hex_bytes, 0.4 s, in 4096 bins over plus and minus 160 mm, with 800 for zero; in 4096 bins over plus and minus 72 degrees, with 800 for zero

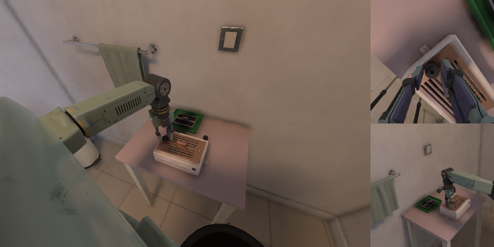R -93 454 404, 0 100 0, 88 0 48, 33. Base. Camera 555, 0 68 73, 100 0 0

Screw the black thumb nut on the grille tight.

8008008007FF80124CB88800800800
